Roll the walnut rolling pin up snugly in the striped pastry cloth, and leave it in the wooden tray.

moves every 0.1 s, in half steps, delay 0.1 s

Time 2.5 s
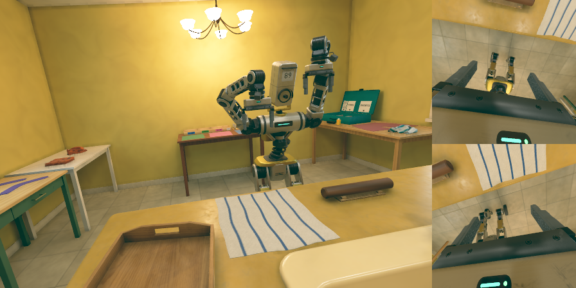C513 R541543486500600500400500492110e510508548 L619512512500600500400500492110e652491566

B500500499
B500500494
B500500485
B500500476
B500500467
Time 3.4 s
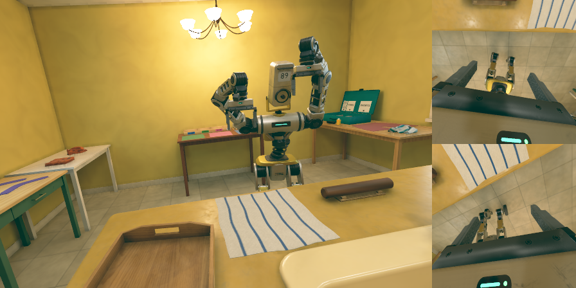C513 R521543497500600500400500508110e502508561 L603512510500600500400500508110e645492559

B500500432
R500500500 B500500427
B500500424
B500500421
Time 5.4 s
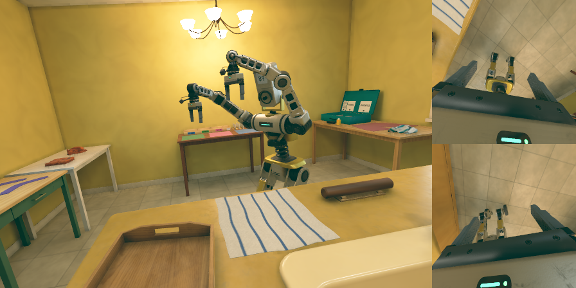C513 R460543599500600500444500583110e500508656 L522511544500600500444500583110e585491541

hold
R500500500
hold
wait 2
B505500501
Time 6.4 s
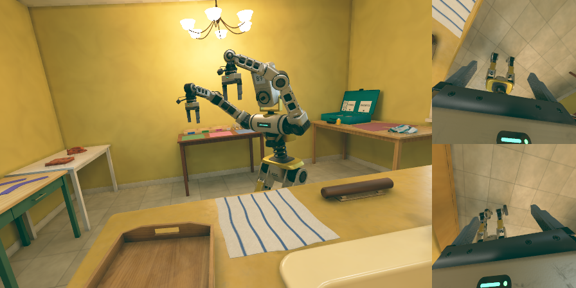C513 R455543593500600500443500582110e495508652 L517511538499600500443500582110e581491538

B551501512
B557501514
B562500515
B566501516
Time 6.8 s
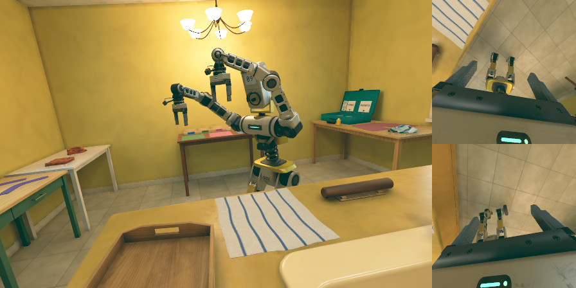C513 R437543573500600500440500580110e475508636 L501511522499600500440500580110e566491525

B567501516
B566501516
B564501516
B560501515
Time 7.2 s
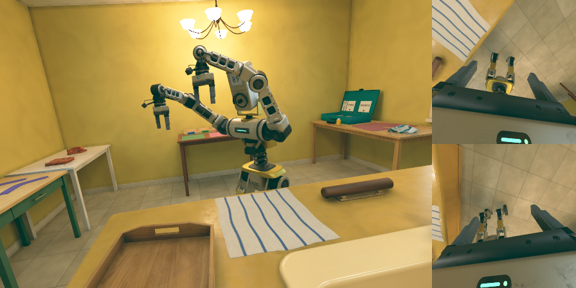C513 R414543548500600500436500577110e450508613 L481511500500600500436500577110e547491507

B555501513
B548500511
B540500510
B531500508
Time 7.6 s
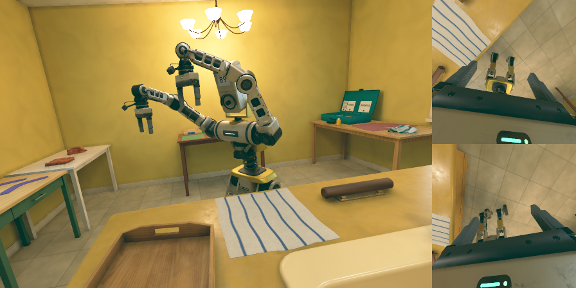C513 R398543528500600500433500574110e430508592 L466512482500600500433500574110e531492490

B521500505
B510500502
B502500503
B499500509
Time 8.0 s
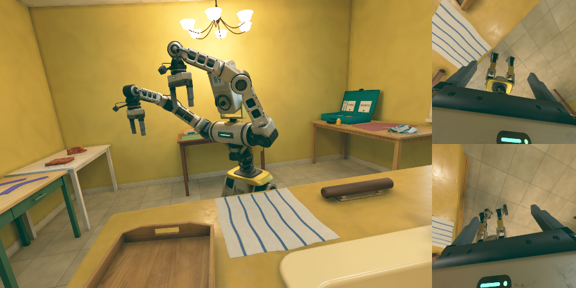C513 R392543521500600500432500573110e422508584 L462512476500600500432500573110e525492484

B500500518
B501500527
B501500536
R502500499 L502500499 B501500544
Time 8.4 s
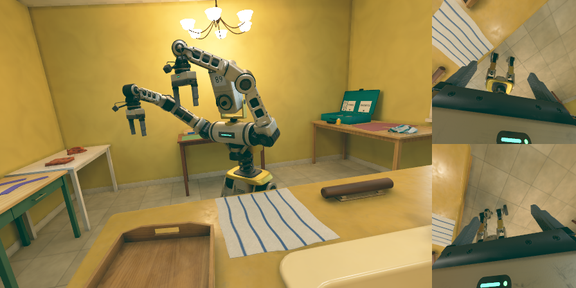C513 R395543513500600500428500569110e421508579 L467512472500600500427500569110e528491484

B501500551
R501500497 B501500557
R501500497 L502500499 B501500564
B501500569
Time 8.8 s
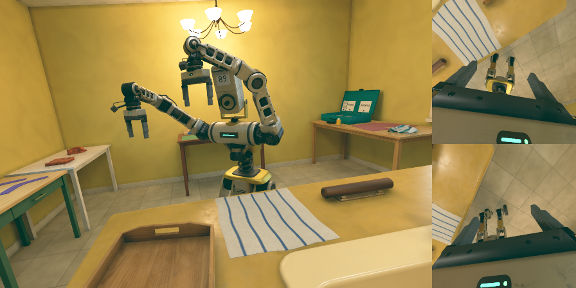C513 R403543492500600500417500556110e419508562 L481511463500600500417500556110e539491485

B501500573
B501500576
R500500500 L500500500 B501500579
B501500581
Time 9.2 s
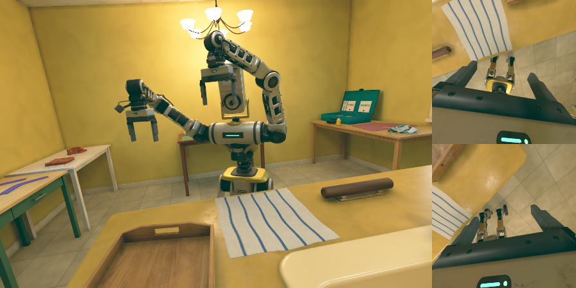C513 R421543465500600500407500536110e419508538 L503511455499600500407500536110e554491489

B501501581
B501501580
B500500579
B500500576
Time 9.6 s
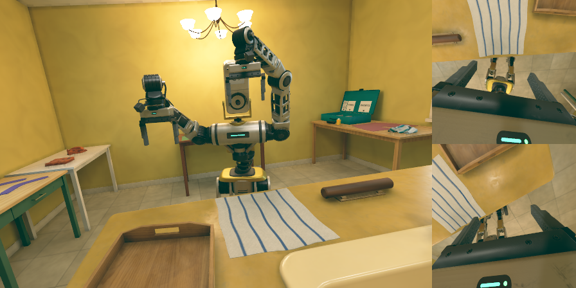C513 R446543442500600500401500512110e427508512 L528511452499600500401499512110e569491498

B501500572
B501500568
B501500563
B501500556
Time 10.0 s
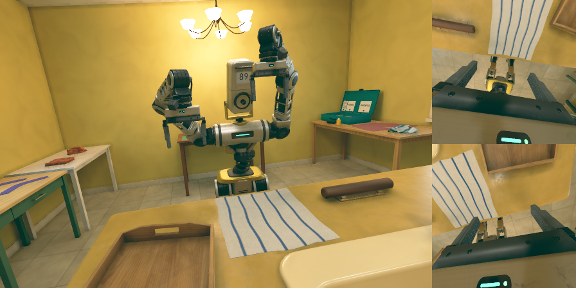C513 R472543427500600500400500490110e438508491 L550511455499600500400499490110e580491508

R498500501 L498500501 B500500549
B500500541
B500500533
B501500525
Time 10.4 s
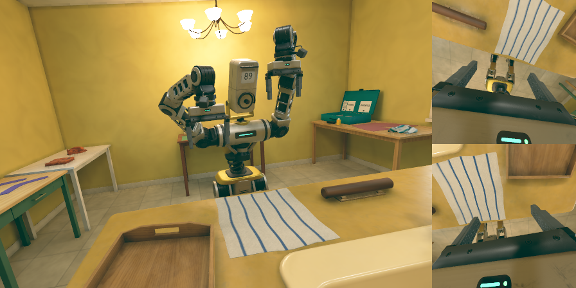C513 R490543421500600500403500476110e449508478 L563511459500600500403499476110e587491517

R497500499 L499500498 B500500517
hold
L497500499
R498500501
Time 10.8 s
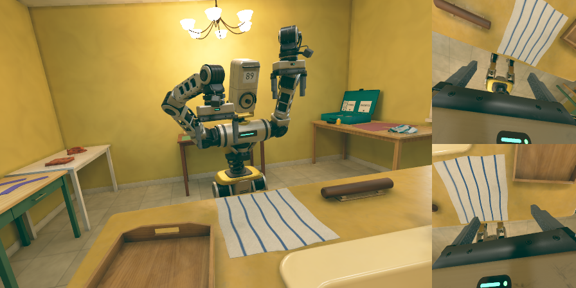C513 R496543419500600500404500472110e453508474 L567511461500600500404500472110e588492521

hold
hold
hold
hold
R497502502500504500500 L504506499500498500500
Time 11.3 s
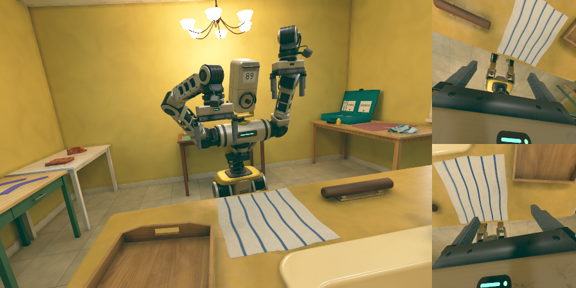C513 R495543419500600500404500472110e452508474 L567511461500600500404500472110e588492520

R494508506500510500492 L514514500500492500497e522500505
R488516518500522500500 L535532499500482500500e552504506
R482526527500534500490 L554552495500470500497e580512505
R475534535500546500500e446516516 L572570496500462500500e599526504
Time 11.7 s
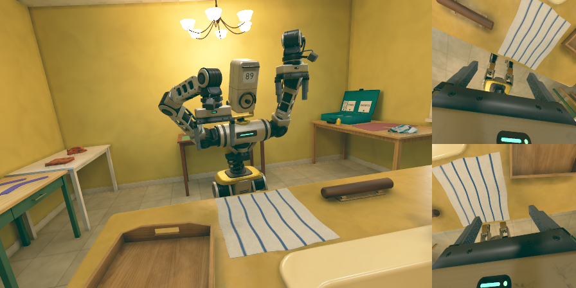C513 R493546422500600500401500484093e450508476 L572517460500600500407500463104e594492521

R470540541500554500491e439524516 L580578495500456500497e598534507
R467542541500556500500e439532516 L582582494500454500500
R468540543500556500491e443532516 L583582496500454500497
R468540543502556499500e445536515 L585582494500454500500e566532516
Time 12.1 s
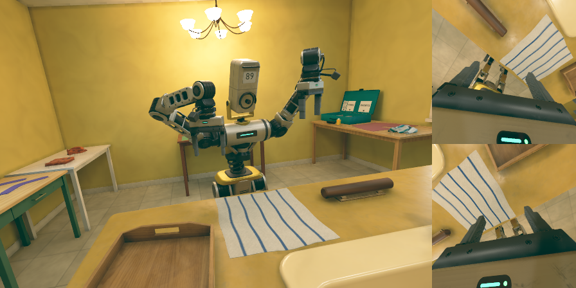C513 R487555431500600499403500524075e437512479 L589534459500600500424500434098e614498523

R470540541502556499491e449538517 L585582494500454500497e570546509
R469542540500556500500e451544516 L585582494500454500500e563546509
R470542541500556500491e453542519 L583582496500454500497e554544510
R468542543503558501500e456546520 L583582496500456500500e554552505
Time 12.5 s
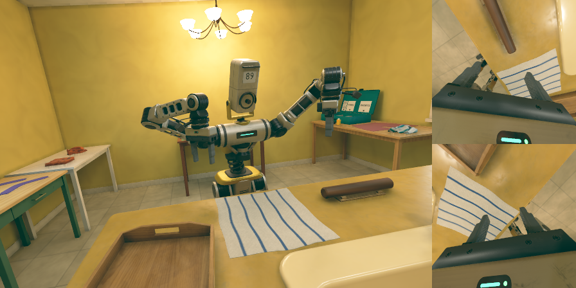C513 R480564440500600499421501562057e425521483 L608552458500600500452500412092e628506526

R468540543503558501491e458552520 L585582494500456500497e551558505
R470540541500556500500e460550526 L584582493499454498500e547560505
R470540541500556500492e463550527 L582580494501454497497e538554504
R469540540500554500500 L579578496500456500500e534554504
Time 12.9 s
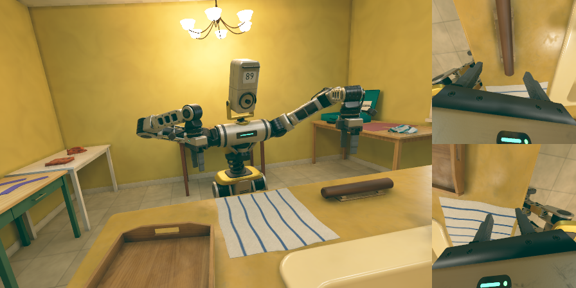C513 R473573449500600499454501589040e416532488 L626571457500600500485500401086e639519528

R471538536501550502497 L573572495500460500500e527546504
R480528528501538502500 L555554497500470500500e516530502
R488516518500524500500 L535534499499482498500e510522501
R494508509 L516516499499492498500e508518502
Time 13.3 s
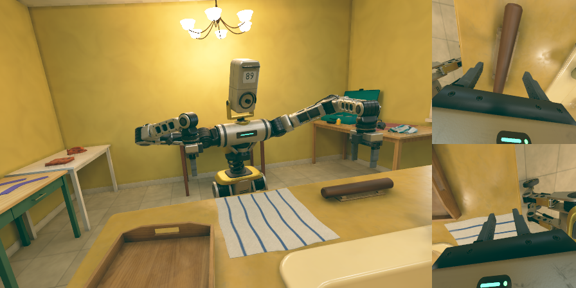C513 R468580456500600500485500599037e409542494 L640584456500600500511500401086e645528528

L506504498e506514498
R500500500502500499500 L502500499500500500500
hold
hold
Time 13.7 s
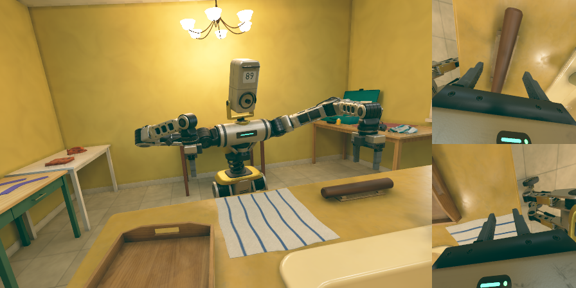C513 R467580457500600500488500599037e409544495 L642586456500600500514500401086e646531528

hold
L497506499
L493518500
L487540499
L484560498
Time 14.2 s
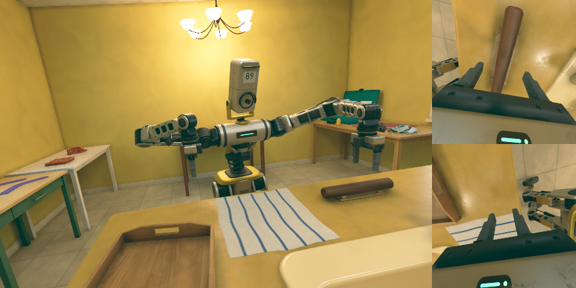C513 R467580457500600500488500599037e409544495 L641587456500600500513500401086e646532528

L480572499
L478576500500498500500
L478574500e500518488
L482566498
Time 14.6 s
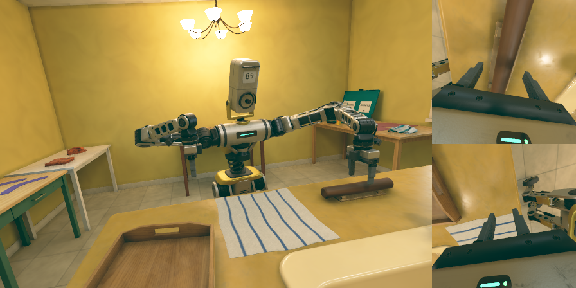C513 R467580457500600500488500599037e409544495 L637602456500600500514500401086e647537526

L486544497
L493526500
L497510499
hold
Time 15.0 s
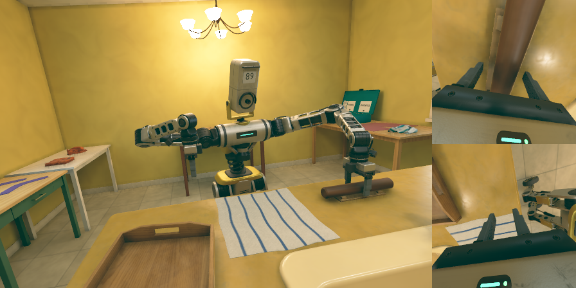C513 R467580457500600500488500599037e409544495 L634613455500600500514500401086e647540524

hold
L500500500500500500460
L500500500500500500460
L500500500500500500460
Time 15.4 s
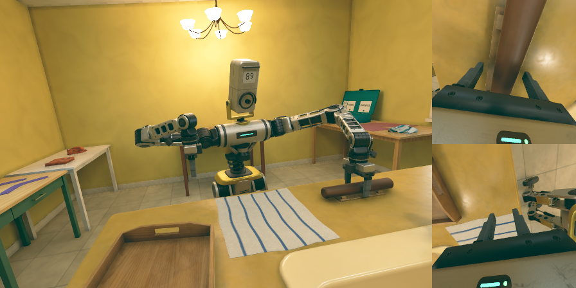C513 R467580457500600500488500599037e409544495 L634613455500600500514500401072e647540524

L500500500500500500460
L500500500500500500490
L500500500500500500490
L500500500500500500490
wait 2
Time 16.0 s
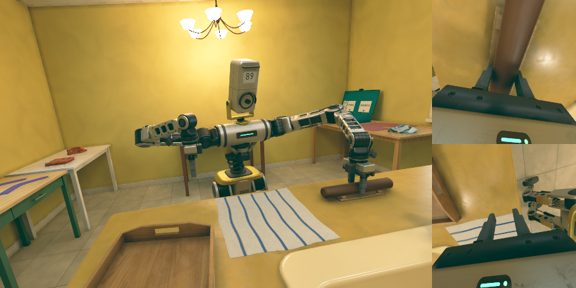C513 R467580457500600500488500599037e409544495 L634613455500600500514500401045e647540524

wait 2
L500492500
L500478500
L500448500
L497420499
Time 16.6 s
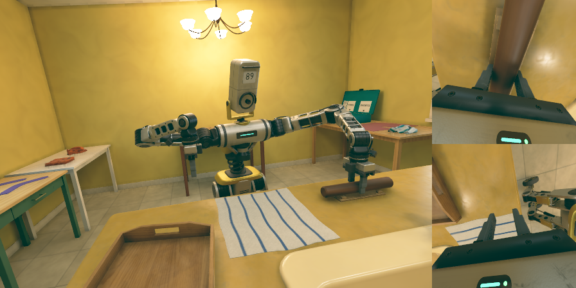C513 R467580457500600500488500599037e409544495 L634611455500600500514500401045e647539524

L492406498e493464507
L482412498e487460502
L453438495
L422466491
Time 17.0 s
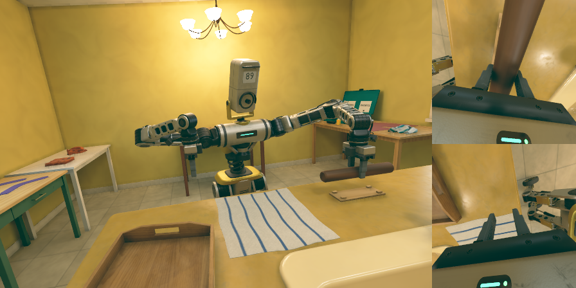C513 R467580457500600500488500599037e409544495 L632593455500600500514500401045e646532526

R499500498 L401486488
L389496487500502500500e465478458
L381500487e458476454
L381498487e453480450
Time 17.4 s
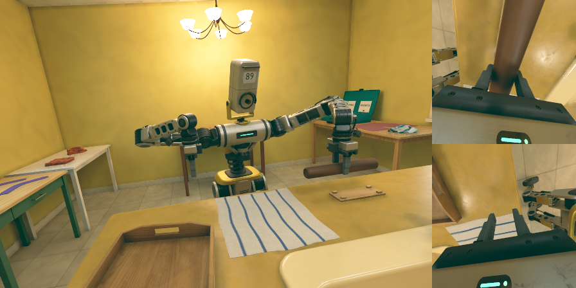C513 R467580457500600500488500599037e409544495 L612589453500600500514500401045e640528519

L381496487e447484449
L382498489e442486448
L382498489e435488449
L383496486498502501500e429490451
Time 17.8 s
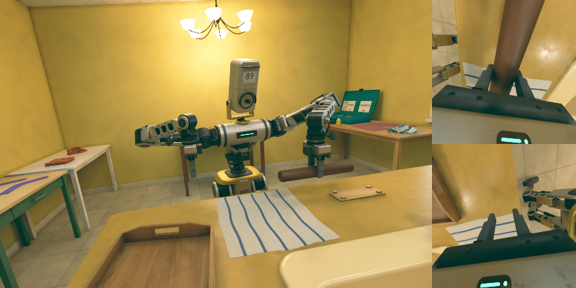C513 R467580457500600500488500599037e409544495 L586589450501600500514500401045e628524507

L383496486e423492452
L383498486500502500500e417498454
L383498486e410500458
R497500499 L384498488e409504464
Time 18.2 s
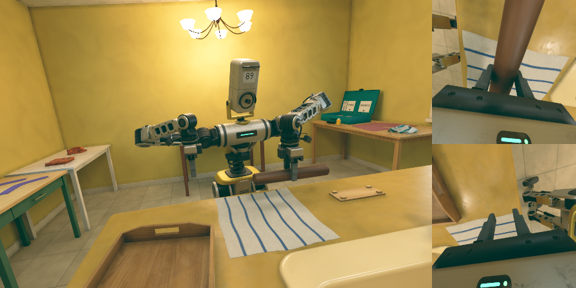C513 R467580457500600500488500599037e409544495 L560589447501600500513500401045e611522497

L392498489e412508472
R500500500 L405502491e422512480
R502498499499500503500 L435508492e443512487
L463514495e468510492
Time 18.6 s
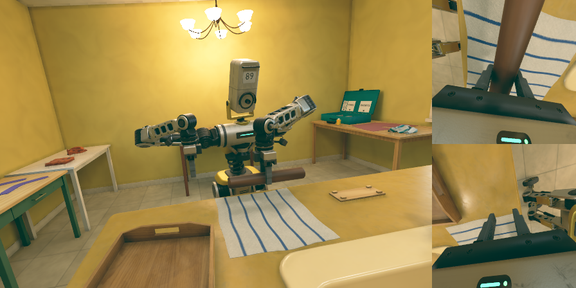C513 R467580456500600500488500599037e409544495 L536589444501600500513500401045e591524490

R501500502500500500500 L487520499e489510495
L497522499e499510496
L500516500500502500500e502508496
L502508499e502504499
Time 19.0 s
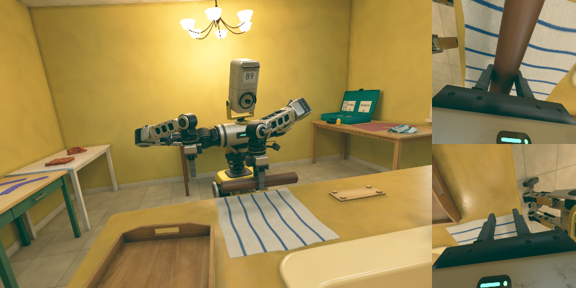C513 R467580457500600500488500599037e409543495 L531594444500600500513500401045e587527488

Le501500502
hold
L500498500
hold
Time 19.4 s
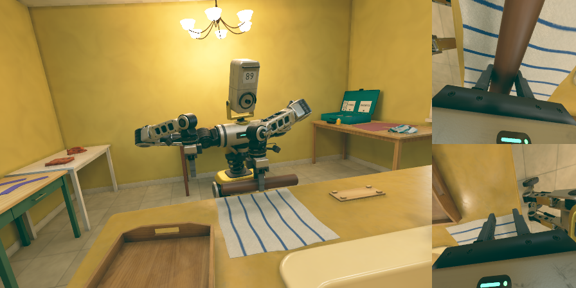C513 R467580457500600500488500599037e409544495 L531595444500600500512500401045e587527488

hold
L500508500
L501522502
L501546502
L500564500
